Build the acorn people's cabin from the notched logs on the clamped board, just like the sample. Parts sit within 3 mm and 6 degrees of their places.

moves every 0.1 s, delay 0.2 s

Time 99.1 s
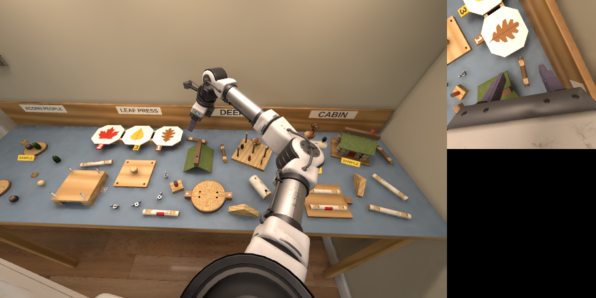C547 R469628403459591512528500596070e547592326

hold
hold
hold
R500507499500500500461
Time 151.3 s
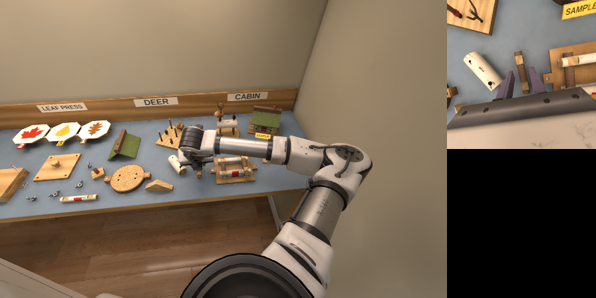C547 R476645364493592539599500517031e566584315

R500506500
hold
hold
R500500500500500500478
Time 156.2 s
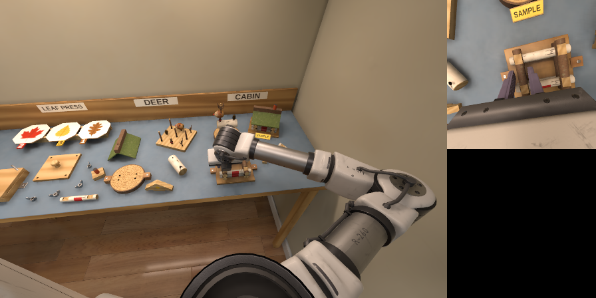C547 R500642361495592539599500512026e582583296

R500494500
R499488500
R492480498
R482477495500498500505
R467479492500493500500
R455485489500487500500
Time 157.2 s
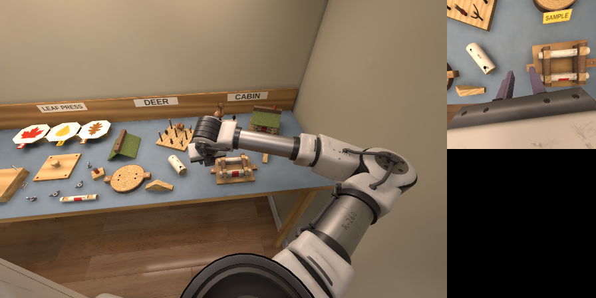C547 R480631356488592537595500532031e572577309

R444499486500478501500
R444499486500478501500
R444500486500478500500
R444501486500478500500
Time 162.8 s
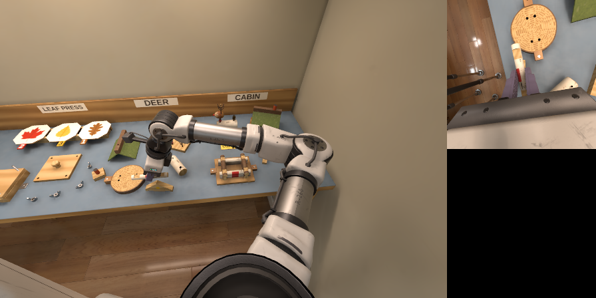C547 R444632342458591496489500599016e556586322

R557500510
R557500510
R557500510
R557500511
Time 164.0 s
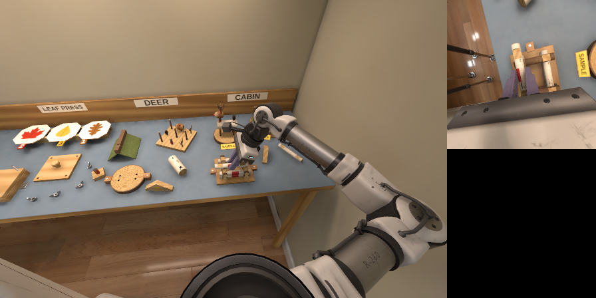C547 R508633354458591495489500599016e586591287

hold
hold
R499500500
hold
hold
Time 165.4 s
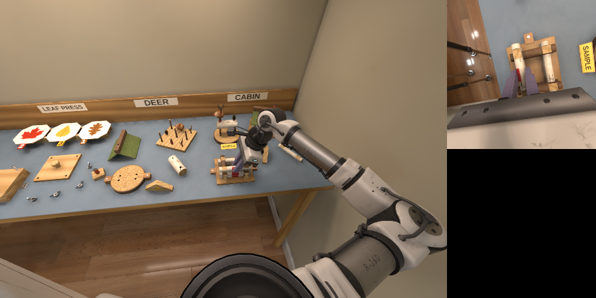C547 R510638354459591495488500599016e587593285

R500504500
R500503500500500500510
hold
hold
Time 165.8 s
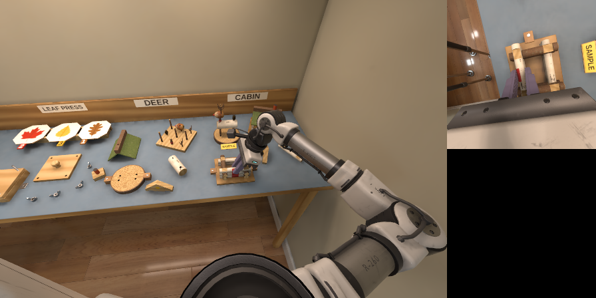C547 R510640354459591495488500599016e587594285

hold
hold
hold
hold
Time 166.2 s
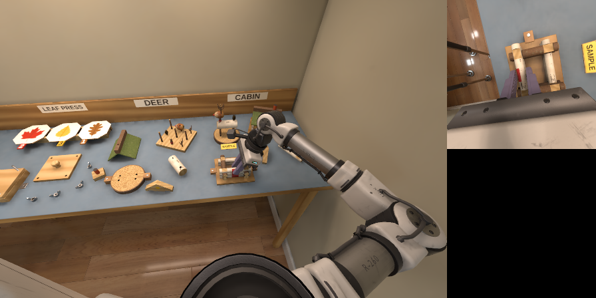C547 R510640354459591495488500599026e587594285

hold
R500494500
R501488501
R506482503500501500500
R513480506500504500505
R526483513500510500500
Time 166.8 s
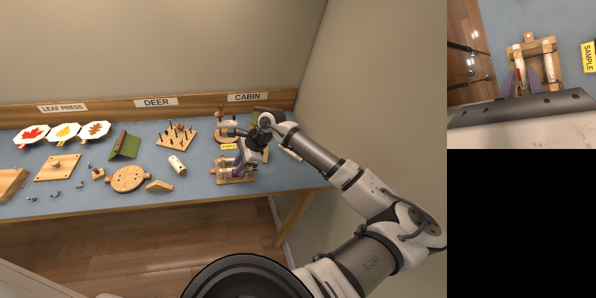C547 R510638355459591495488500599026e587593285

R538488519500517500500
R546493523500523500500
R549496525500525501500
R550498526500525500500
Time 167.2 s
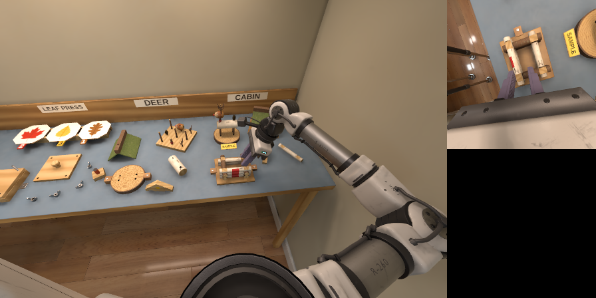C547 R522631361459591502505500600031e590588280

R551500526500526500500
R551502525500526500500
R550503525501526500500
R550506525501526499500
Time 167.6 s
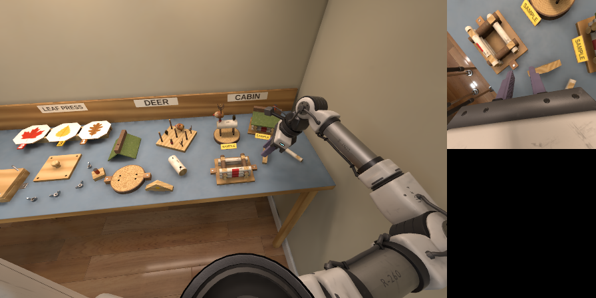C547 R543630372461591517541501591031e591587276

R549509525500525499500
R542513521500521500500
R532517516500515500500
R519517510501508500500
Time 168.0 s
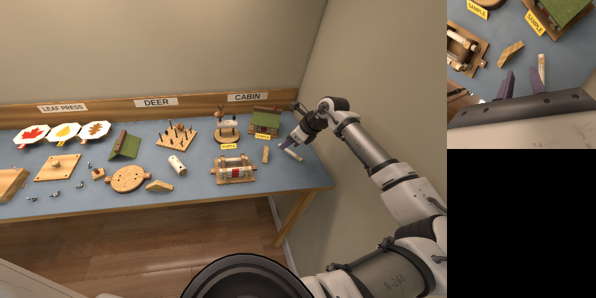C547 R561632381469591528568500574031e592587275

R508513505501503499500
R502507501500501499500
hold
hold
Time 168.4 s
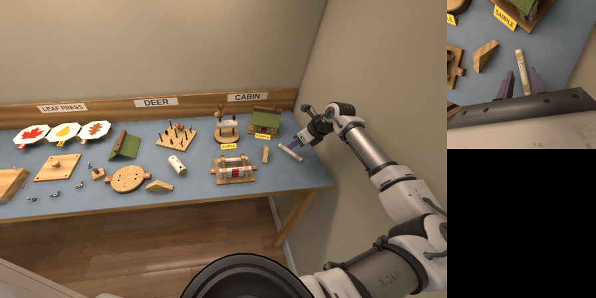C547 R570639386473591533578500563031e591589276

hold
R499507500
R499515500500499500500
R499521500
R500520500
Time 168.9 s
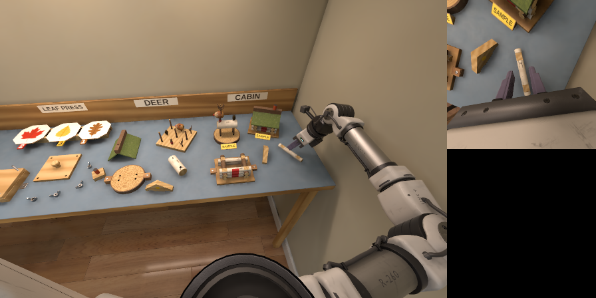C547 R570641386474591532578500563031e591591277

R500516500
R500512500
hold
hold
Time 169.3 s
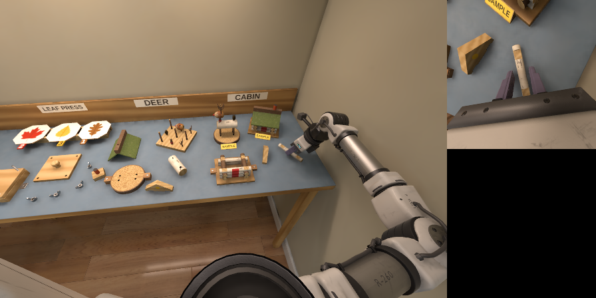C547 R570648386473591532577500563031e590594277

hold
R500500500500500500478
hold
hold
hold
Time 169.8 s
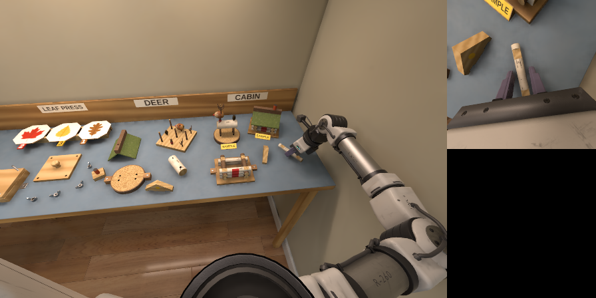C547 R570649386473591532577500563030e590594277

hold
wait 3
R500493500
R498485500500499500500
R490474498500494500500e501491501
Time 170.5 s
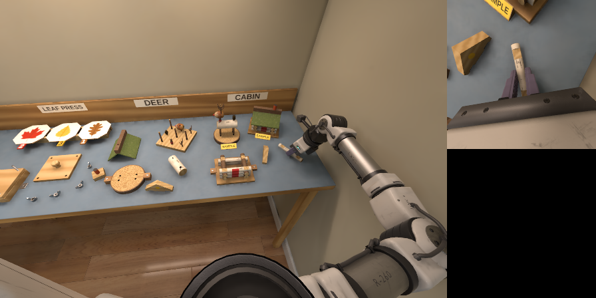C547 R570649386473591532577500563016e590594277

R479468495500487500500e500491503
R464469491500480500500e500489504
R452475488500475500500e498491509
R445483486500473500500
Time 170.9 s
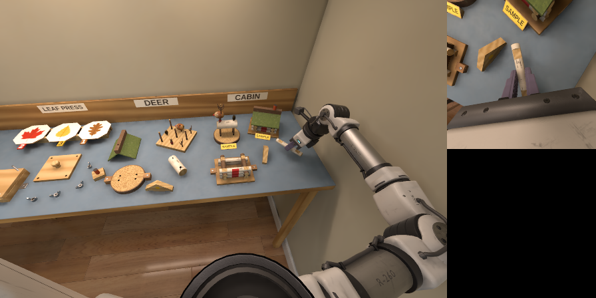C547 R562637384469591528566500575016e590590278

R443489486500472501500
R442494485500472501500
R442496485499473501500
R442499486499473500500
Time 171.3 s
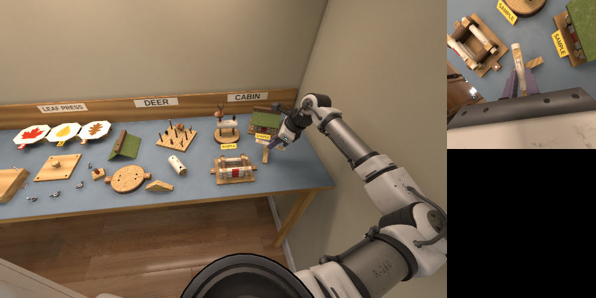C547 R539632377460591514532499595016e588589283

R443501486500474500500
R449504487500478500500
R457506489500484500500
R472508493500491500500
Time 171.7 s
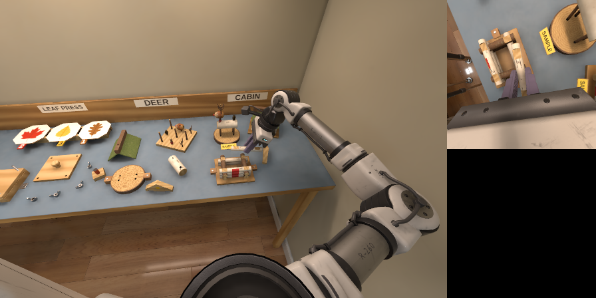C547 R516632371458591499496500600016e583589293

R486509497500496501500
R496506499
R500503500
hold
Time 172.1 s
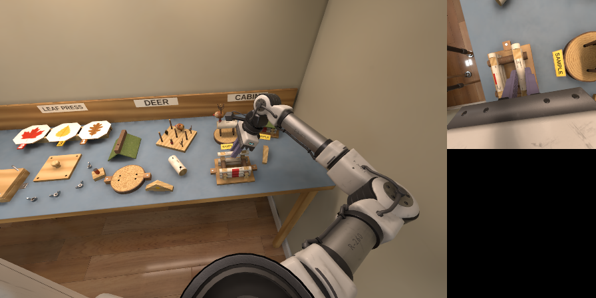C547 R508635369458590495487500599016e581591297

hold
R500500500
R500502500
R501504500500500499500
R501505501
R501505501
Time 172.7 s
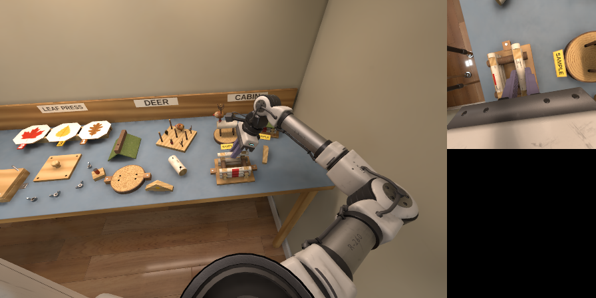C547 R508636369458591495488500599016e581591296

R500505500
R500505500
R500505500
R500505500
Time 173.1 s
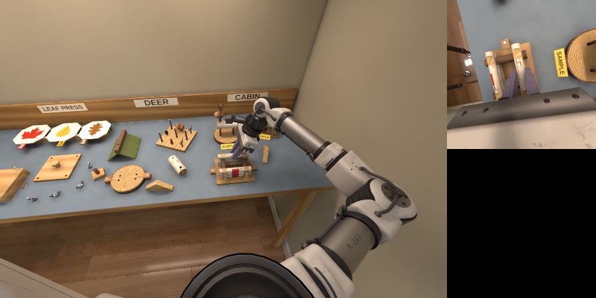C547 R508638369459591495488500599016e581592296

R500505500
R500504500500500500510
hold
hold
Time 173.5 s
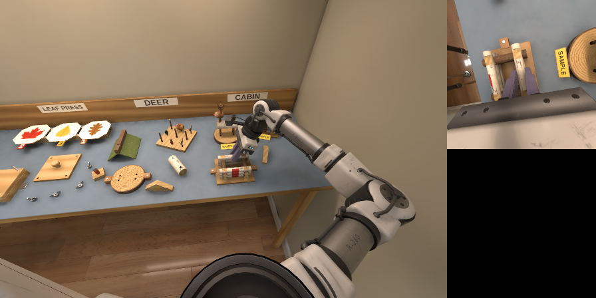C547 R508640370459591495488500599016e581593296

hold
hold
hold
hold
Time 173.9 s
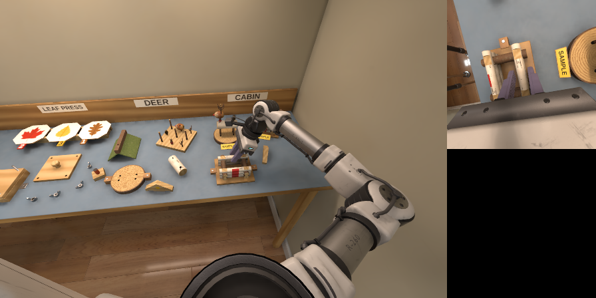C547 R508640370458591495488500599026e581593296

hold
R500494500
R499487499
R493482496
R484481493500501500505
R469484488500502500500
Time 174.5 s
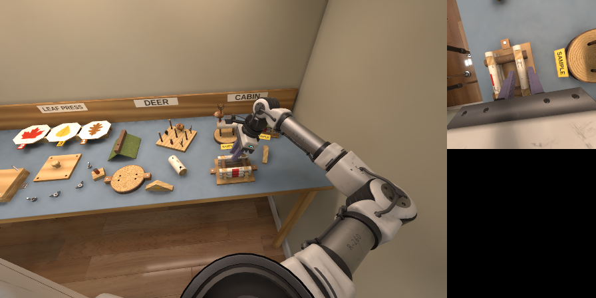C547 R507636369459591495488500599026e581591297

R457489483500503499500
R450493479500503499500
R449495478500503500500
R448497478500503500500
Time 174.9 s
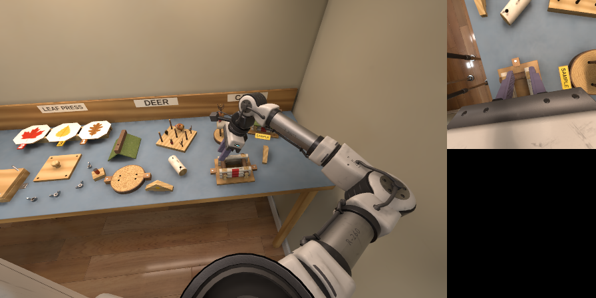C547 R494631363459591496491500600031e579588299

R448498478500504500500
R447499478500504500500
R447500478500504500500e475497526
R448500478500503500500e472497527
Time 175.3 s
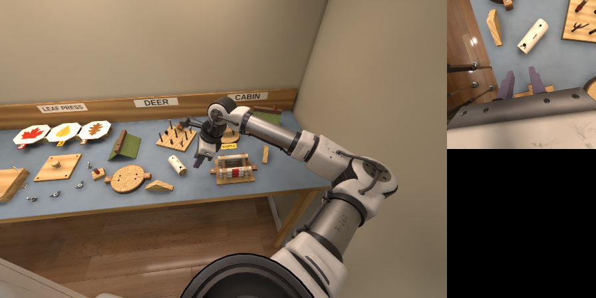C547 R473630354460592498496500600031e574585306

R449501478500503500500e469497527
R454502481500503500500
R461503483500502500500
R473504488
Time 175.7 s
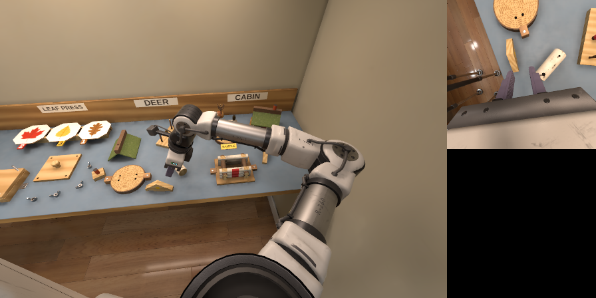C547 R450631344460592500501500600031e560584320

R483504493500501500500
R493503497
R498501499
hold
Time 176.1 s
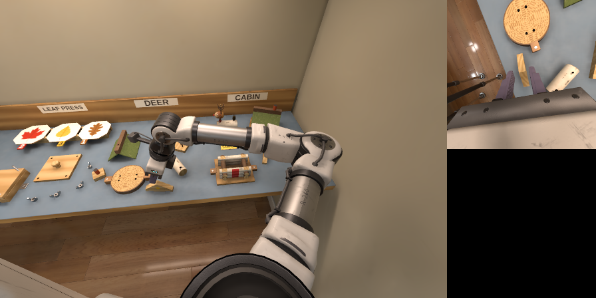C547 R442632340461592501503500600031e553583324

hold
R500506500500499500500
R500513500
R501520500
R501523500
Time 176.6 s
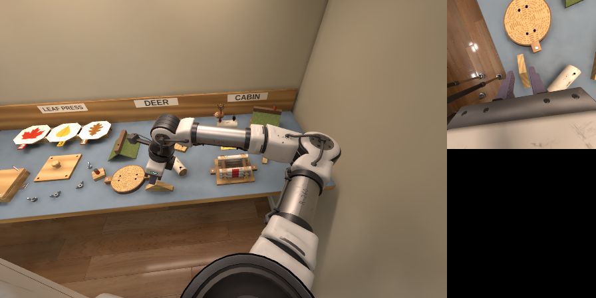C547 R441634340461592501502500600031e553584324

R500522500
R500518500
R500513500
R500509500
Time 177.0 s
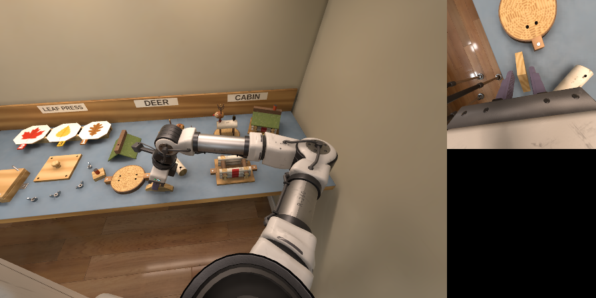C547 R442643340461592501502500600031e553589323

R500505500
hold
hold
R500500500500500500478
